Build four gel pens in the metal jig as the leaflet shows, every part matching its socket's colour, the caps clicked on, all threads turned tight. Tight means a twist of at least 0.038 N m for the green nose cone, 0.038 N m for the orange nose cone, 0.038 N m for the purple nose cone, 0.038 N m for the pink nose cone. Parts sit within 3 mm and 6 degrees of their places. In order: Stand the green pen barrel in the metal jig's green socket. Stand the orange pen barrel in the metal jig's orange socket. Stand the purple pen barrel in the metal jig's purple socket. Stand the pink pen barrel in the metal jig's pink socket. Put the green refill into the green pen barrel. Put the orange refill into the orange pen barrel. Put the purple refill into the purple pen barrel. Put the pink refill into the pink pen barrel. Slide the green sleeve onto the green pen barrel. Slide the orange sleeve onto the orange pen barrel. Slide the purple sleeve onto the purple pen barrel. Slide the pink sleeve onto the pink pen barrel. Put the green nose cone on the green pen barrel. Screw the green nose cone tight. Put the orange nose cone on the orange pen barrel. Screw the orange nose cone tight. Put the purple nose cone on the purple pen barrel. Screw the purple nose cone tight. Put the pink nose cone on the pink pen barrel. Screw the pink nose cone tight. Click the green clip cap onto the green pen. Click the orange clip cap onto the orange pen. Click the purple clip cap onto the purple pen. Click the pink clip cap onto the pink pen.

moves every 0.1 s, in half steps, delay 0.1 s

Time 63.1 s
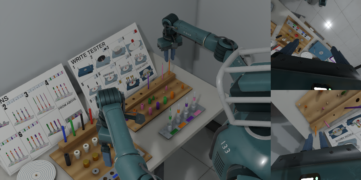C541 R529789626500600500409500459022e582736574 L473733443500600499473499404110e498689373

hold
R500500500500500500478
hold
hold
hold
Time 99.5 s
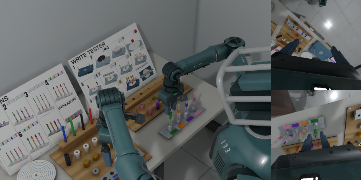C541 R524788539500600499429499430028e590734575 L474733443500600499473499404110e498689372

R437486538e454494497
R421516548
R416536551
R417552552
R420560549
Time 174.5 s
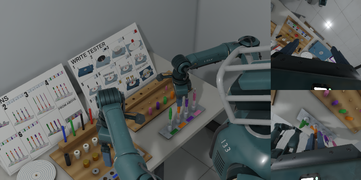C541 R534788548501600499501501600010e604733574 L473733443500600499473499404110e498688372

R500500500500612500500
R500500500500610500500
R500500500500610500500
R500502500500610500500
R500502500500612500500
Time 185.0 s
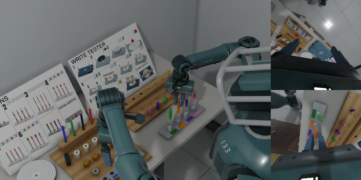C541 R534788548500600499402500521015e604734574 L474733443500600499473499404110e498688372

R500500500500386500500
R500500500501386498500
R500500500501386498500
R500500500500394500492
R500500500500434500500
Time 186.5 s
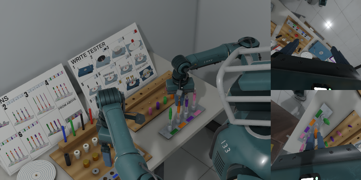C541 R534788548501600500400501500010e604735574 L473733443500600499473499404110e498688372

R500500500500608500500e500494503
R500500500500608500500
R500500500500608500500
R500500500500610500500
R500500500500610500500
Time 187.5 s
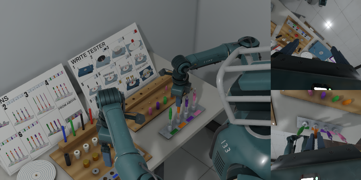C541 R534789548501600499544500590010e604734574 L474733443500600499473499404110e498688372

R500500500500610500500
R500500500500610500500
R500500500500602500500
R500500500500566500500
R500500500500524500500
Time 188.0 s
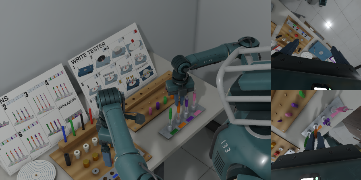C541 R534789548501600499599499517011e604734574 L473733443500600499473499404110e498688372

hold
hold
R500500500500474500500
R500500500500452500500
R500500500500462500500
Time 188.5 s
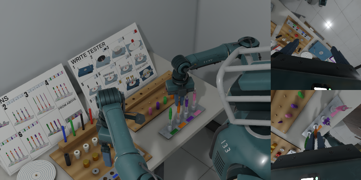C541 R534789548501600499597499524010e604734574 L473733443500600499473499404110e498688372

R500500500500486500514
hold
hold
hold
hold
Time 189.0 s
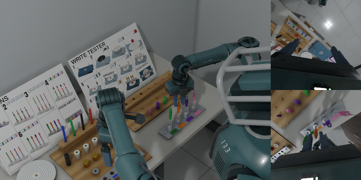C541 R534789548501600499594500535024e604734574 L474733443500600499473499404110e498688372

hold
R500480500
R499462502500492500500
R487456502500456500500
R473462503500420500500e469508505
R461482506501402498500
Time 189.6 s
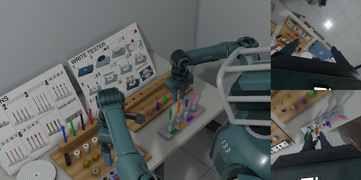C541 R532781549501600499584500555024e603735574 L474733443500600499473499404110e498688372

R451500508501396498500
R449514506501396498500
R451520508500398500500
R452524509500396500500
R452526509500396500500
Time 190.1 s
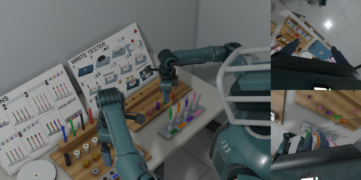C541 R520783551501600500504500600024e590741574 L474733443500600499473499404110e498688372

R452526506500396500500
R454528507500396500500
R454530507502396501500
R457532507502398501500
R458532506501398498500
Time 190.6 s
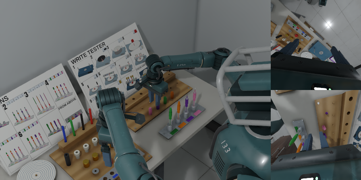C541 R507791553500600501420500560024e579746572 L474733443500600499473499404110e498688372

R457532507501396498500
R458534506500396500500
R459536507500396500500
R459536507500396500500
R461536506500402500500
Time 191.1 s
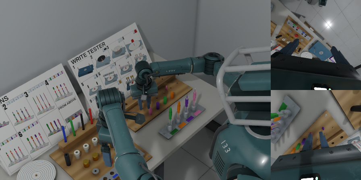C541 R496800555500600501405500468024e570749569 L474733443500600499473499404110e498688372

R462538504500430500500
R465538504500460500500
R479524503
R493508502502496501500
hold
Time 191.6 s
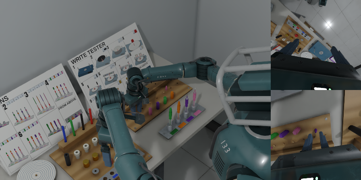C541 R488809556500600500428500430024e562752565 L473733443500600499473499404110e498688372

R502500501500500500500
hold
hold
hold
R501514498
R500530497
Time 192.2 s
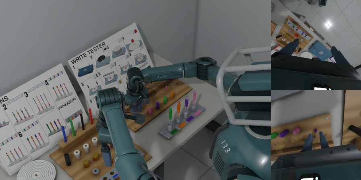C541 R488809556500600501429500430024e562752565 L474733443500600499473499404110e498688372

R500536497
R501532498
R503520500
hold
hold
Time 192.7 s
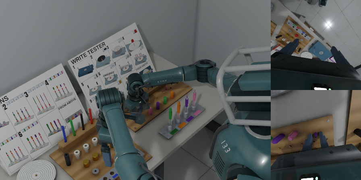C541 R488816556500600501429500430024e562755564 L473733443500600499473499404110e498688372

R500500500500500500483
hold
hold
hold
hold
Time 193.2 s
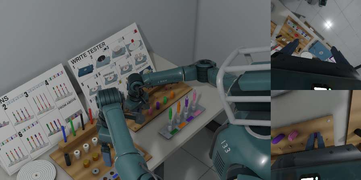C541 R488816556500600501429500430011e562755564 L474733443500600499473499404110e498688372

hold
R500500500500500500496
hold
R500500500500500500504
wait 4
R500486500
R503468500500502500500
R514444502500508500500
R530428502500516500500
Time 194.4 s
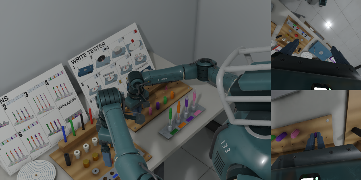C541 R489812556500600501428500431010e563754565 L473733443500600499473499404110e498688372

R550422504498518499500
R564428503498520499500
R574436503498520499500
R580446503498520499500
R584450504498520499500
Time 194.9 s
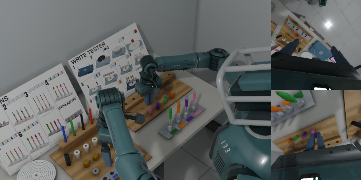C541 R504792556500600500417500445010e575746571 L473733443500600499473499404110e498688372

R587454504498520499500
R588458505498520499500
R591462505498520499500
R593468506498520499500
R591476505498518499500
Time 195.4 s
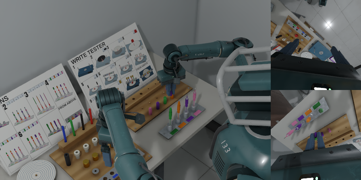C541 R528780558500600500408500461010e598736574 L473733443500600499473499404110e498688372

R577490503498512499500
R558506503
R533520502
R510526501
R499528502
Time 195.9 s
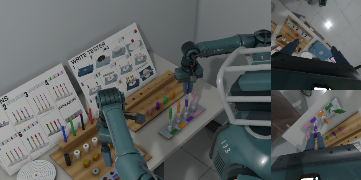C541 R544780558500600499405500468010e617724571 L474733443500600499473499404110e498688372

R499526502
R500516500
R500508500
R500504500
hold
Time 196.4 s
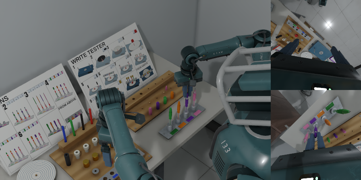C541 R544785558500600499405500468010e617724571 L474733443500600499473499404110e498688372

hold
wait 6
R500502500500506500500
R500502500500510500500
R500502500500508500500
R500502500
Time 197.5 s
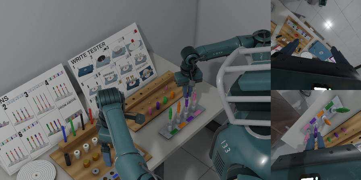C541 R544786558500600499404500473010e617724571 L474733443500600499473499404110e498688372

R500504500
R500508500
R500508500
R500508500
hold
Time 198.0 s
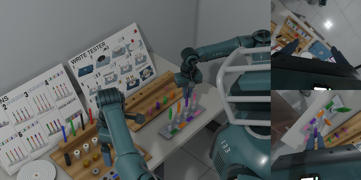C541 R544787558500600499404500473010e617725571 L473733443500600499473499404110e498688372

hold
R500502500500546500500
R502502501500592500500
R503502500500608500500
R503502500500610500500
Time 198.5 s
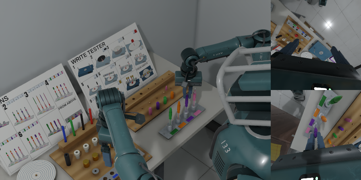C541 R544787559500600499401501516010e617724571 L474733443500600499473499404110e498688372

R501502498500610500500e504504501
R501502498500610500500
R501502498500608500500
R503502497500610500500
R503502497502610501500
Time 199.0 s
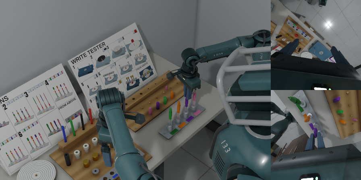C541 R544787558501600499462501593010e617725571 L474733443500600499473499404110e498688372

R500502497502610501500
R500502497500610500500
R498502499500610500500
R498502499500610500500
R498502499500610500500
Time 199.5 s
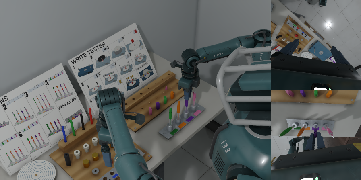C541 R544788557501600500560500580010e617724571 L474733443500600499473499404110e498688372

R498502499500610500500
R498502499500610500500
R497502500500610500500e500508503
R497502500500610500500
R497502500500610500500
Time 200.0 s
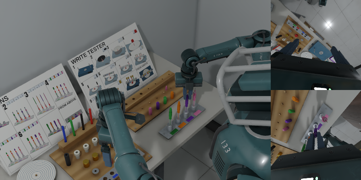C541 R544788557500600499600500491010e617725571 L474733443500600499473499404110e498688372

R497502500500610500500
R496502502500610500500
R497502503500604500500
R499502502500564500500
R500502500500524500500
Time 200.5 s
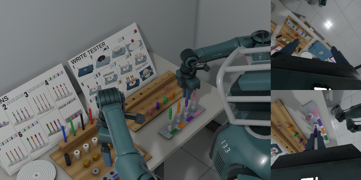C541 R543788557501600500549499413010e616725571 L474733443500600499473499404110e498688372

hold
hold
R500502500500498500510
R500502500500498500505
hold
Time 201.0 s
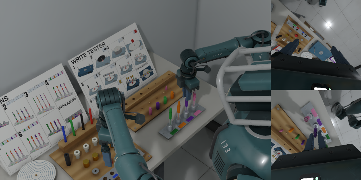C541 R543788557501600500545499411019e616725571 L474733443500600499473499404110e498688372

hold
R500500500499492502500
R500500500500454500500
R502500501500414500500
R502500501500392500500
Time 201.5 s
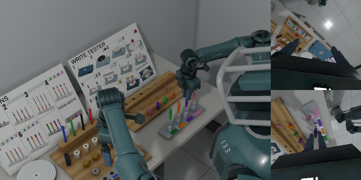C541 R543788557501600500565499424015e616725571 L474733443500600499473499404110e498688372

R502500501500388500500
R502500501500388500500
R502500501500388500500
R502500501500390500500e500504500
R500500500500388500500
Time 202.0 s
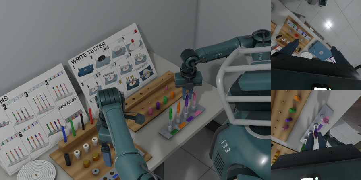C541 R544788558500600499599500516015e617724571 L474733443500600499473499404110e498688372

R500498500500388500500
R503500500500390500500
R502500501500390500500
R500500500500388500500
R500500500500388500500
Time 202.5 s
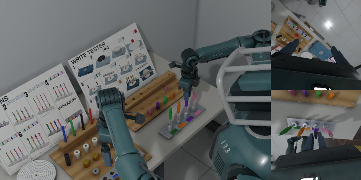C541 R544788558500600499536501593015e617725571 L474733443500600499473499404110e498688372

R500500500500388500500
R500500500500388500500
R500500500500388500500
R500500500500388500500e502506501
R500500500500388500500
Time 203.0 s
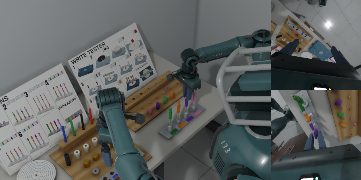C541 R544788558501600499438501578015e617724571 L473733443500600499473499404110e498688372

R500500500500388500500
R500500500500390500500
R500500500500390500500
R500500500500388500500
R500500500500388500500
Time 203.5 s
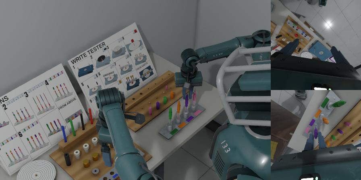C541 R544788558500600499401500486015e617725571 L474733443500600499473499404110e498688372

R500500500500388500500
R500500500500388500500
R500500500500388500500
R500500500501388498500
R500500500501398498492
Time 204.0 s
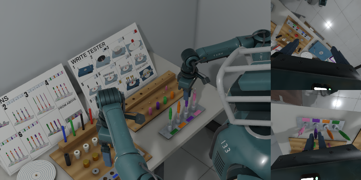C541 R544788558500600499463499407015e617724571 L474733443500600499473499404110e498688372

R500500500500436500500
R500500500500476500500
hold
R500500500500508500496
R500500500500546500500
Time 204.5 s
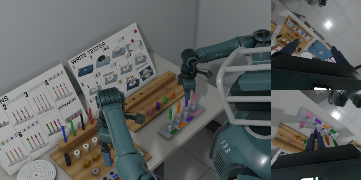C541 R544788558501600500501500400010e617724571 L474733443500600499473499404110e498688372

R500500500500588500500e499506502
R500500500500608500500
R500500500499610502500
R500500500499610502500
R500500500500612500500
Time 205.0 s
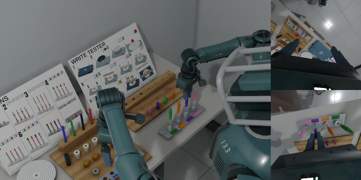C541 R544788558500600499426500433010e617725571 L473733443500600499473499404110e498688372

R500500500500612500500
R500500500500610500500
R500500500500610500500
R500500500500612500500
R500500500500612500500
